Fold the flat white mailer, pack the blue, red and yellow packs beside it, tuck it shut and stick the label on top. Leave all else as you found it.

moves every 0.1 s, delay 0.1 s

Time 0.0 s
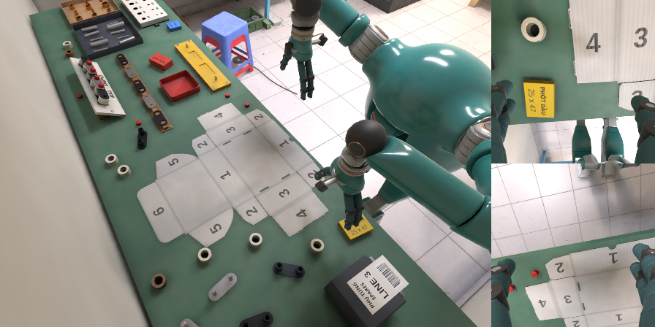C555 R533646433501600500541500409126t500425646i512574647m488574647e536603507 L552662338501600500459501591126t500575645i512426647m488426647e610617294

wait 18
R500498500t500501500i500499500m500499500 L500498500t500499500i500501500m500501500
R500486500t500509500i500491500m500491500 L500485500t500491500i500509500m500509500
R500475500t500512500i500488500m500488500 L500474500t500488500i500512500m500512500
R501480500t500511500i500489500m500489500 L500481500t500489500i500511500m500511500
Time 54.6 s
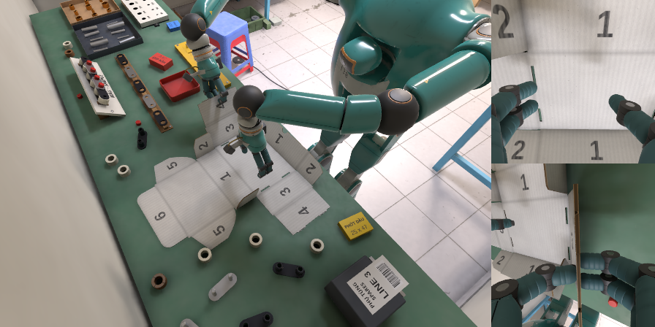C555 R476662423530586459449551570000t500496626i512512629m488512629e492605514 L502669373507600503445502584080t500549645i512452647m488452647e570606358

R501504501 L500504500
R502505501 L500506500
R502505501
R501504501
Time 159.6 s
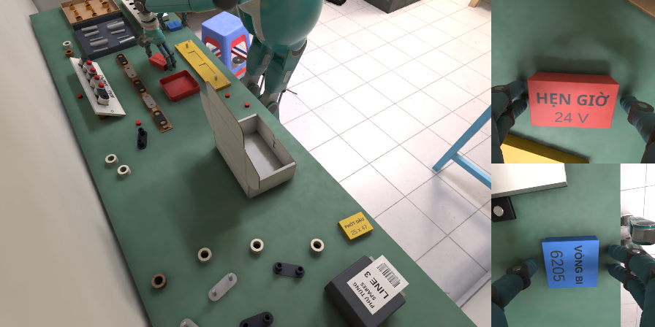C555 R412683580500600500589500545078t500452645i512547647m488548646e406605653 L408682510500600500418500557106t500562645i512439647m488439647e479610494

Ri500495500m500494501 Li500504500m500505500
Rt500504500i500495500m500494500 Li500504500m500505500
Rt500504500i500495500m500495500 Lt500499500i500504500m500505500
Rt500505500i500495500m500495500 Lt500498500i500504500m500505500
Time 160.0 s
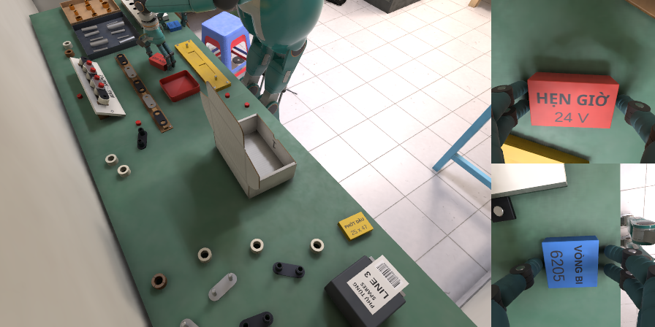C555 R412683580500600500589500545066t500458645i512541647m488541646e406605653 L408682510500600500418500557095t500557645i512444647m488445647e479610494

Rt500505500i500495500m500495500 Lt500497500i500504500m500505500
Rt500505500i500495500m500495500 Lt500497500i500504500m500505500
Rt500505500i500495500m500495500 Lt500497500i500504500m500505500
Rt500499500i500495500m500495500 Lt500497500i500504500m500499500
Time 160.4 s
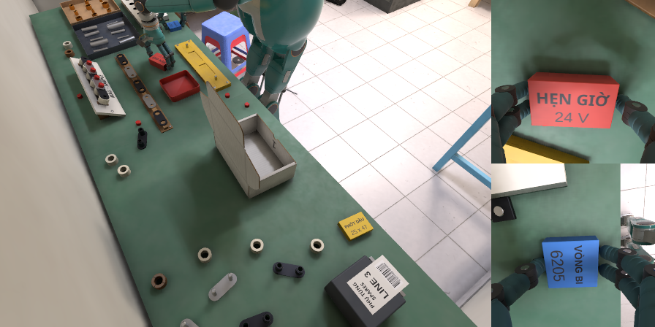C555 R412683580500600500589500545055t500463645i512536647m488535646e406605653 L408682510500600500418500557087t500554645i512449647m488451647e479610494

Ri500495500m500499500 Lt500496500i500505500m500498500
Rt500504500i500498500m500498500 Lt500496500i500505500m500498500
Rt500510498i500497499m500497499 Lt500501500i500500499
Rt500514498i500495499m500493499 Lt500497500i500503500m500504500
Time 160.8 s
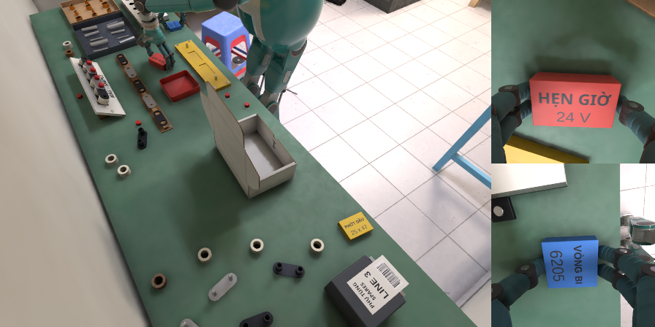C555 R412683580500600500589500545053t500463646i512533647m488534647e406605653 L408682510500600500418500557083t500551645i512452647m488450647e479610494

Rt500511498i500494499 Lt500493500i500506500m500507500
Ri500492499m500491499 Lt500489500i500508500m500509500
Li500508500
Lt500489500i500509500m500509500
Lt500489500i500510500
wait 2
R500493500 L500493500
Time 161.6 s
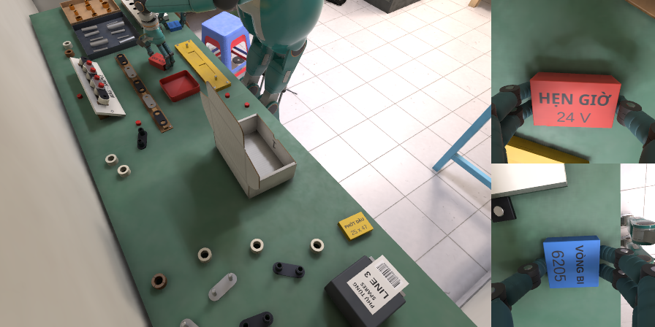C555 R412683580500600500589500545051t500465645i512534647m488534647e406605653 L408682510500600500418500557080t500550645i512453647m488453647e479610494

R500484500 L500484500
R500471500e501482503 L500469500
R501460500e502477503 L501458499
R500455498e502477502 L502454499500498500500
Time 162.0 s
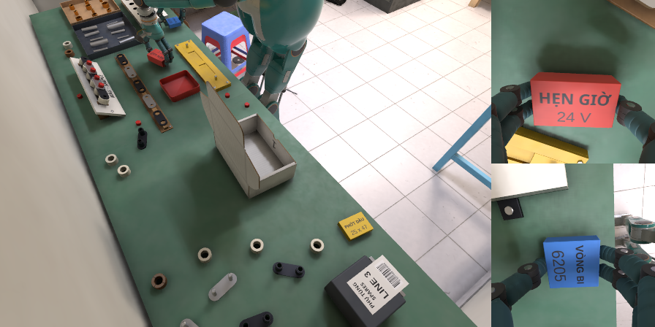C555 R412674580500600500589500545051t500465645i512534647m488534647e406598654 L408672510500600500418500557080t500550645i512453647m488453647e480603492

R500456494500499500500e501480497 L505457498500495500500
R499464484500498500500e498486486 L513468495501488499500
R498473472500497500500 L520478491501481500500
R497484460501496500500 L527489489500474500500
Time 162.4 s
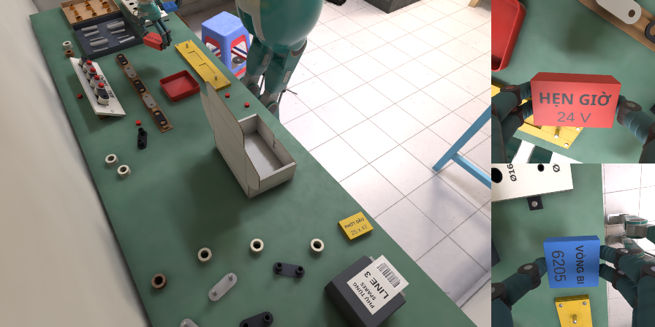C555 R412657575500600500588500547051t500465645i512534647m488534647e406592649 L412656509500600500411500545080t500550645i512453647m488453647e485594486

R497491453501495500500 L530495488500471499500
R497494453500495500500 L532496487501469499500e526490474
R497495457499495500500 L532496487501469500500e527489475
R498496468 L532496487500469500500
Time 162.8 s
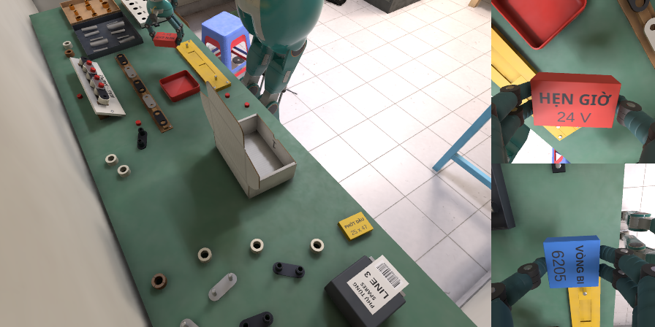C555 R410653556500600501585499553051t500465645i512534647m488534647e404593629 L425653503500600500400500503080t500550645i512453647m488453647e496590474

R499498480500498501500 L532497488501469499500
R499498491 L531496489501470499500
L528496489500473499500
L520498492500480500500
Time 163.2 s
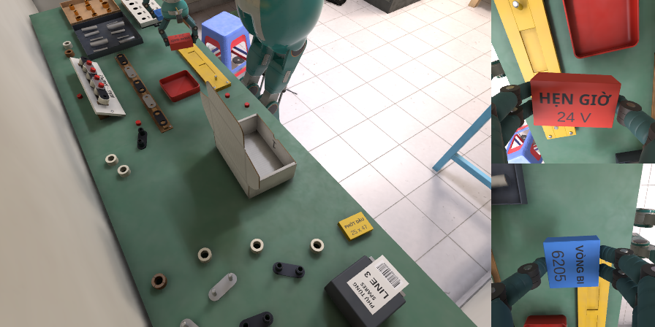C555 R410652548500600501583500555051t500465645i512534647m488534647e404593623 L439652498500600500409500459080t500550645i512453647m488453647e508587466

L512498495500487500500
L506499497
hold
hold
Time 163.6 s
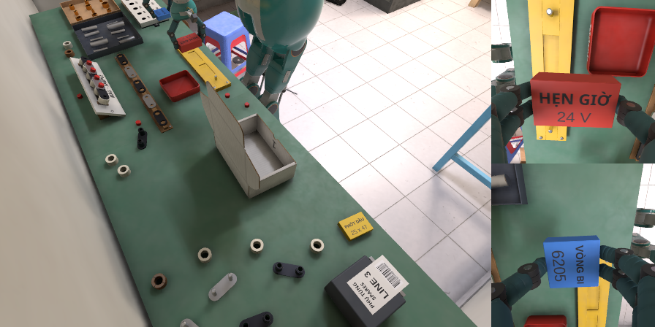C555 R410652548500600501583500555051t500465645i512534647m488534647e404593624 L444651496500600500416500445080t500550645i512453647m488453647e511586464

hold
hold
B500502500
B500504500
B500506499
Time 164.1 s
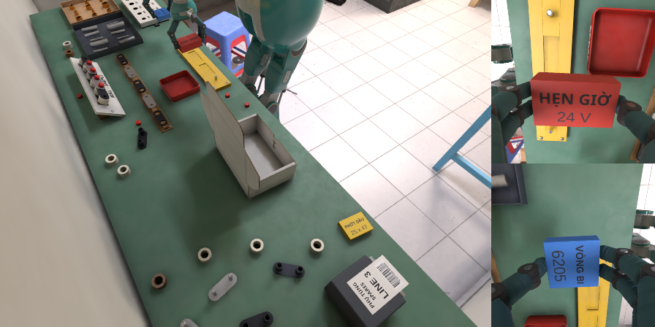C555 R410652548500600500583500555051t500465645i512534647m488534647e405593623 L444651496500600500416500445080t500550645i512453647m488453647e511586464

B500508499
L500500500500499500500 B499511499
B499513499
B500515499
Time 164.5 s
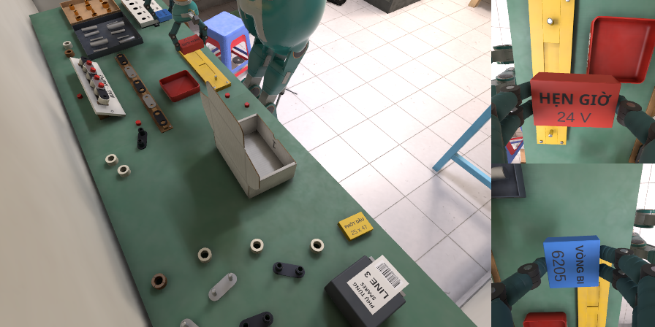C555 R413652545500600500584500555051t500465645i512534647m488534647e407593620 L447651492500600500417500445080t500550645i512453647m488453647e513586460

B500517499
B499519499
B499520499
B499522498
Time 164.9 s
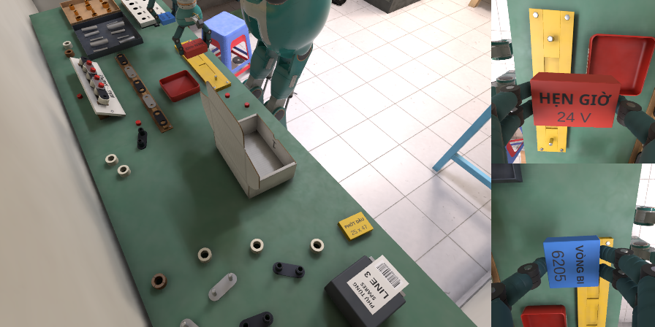C555 R417652538500600501584500555051t500465645i512534647m488534647e412593613 L451651486500600500416500445080t500550645i512453647m488453647e518586454

B499524498
B499525498
B499527498
B499529498
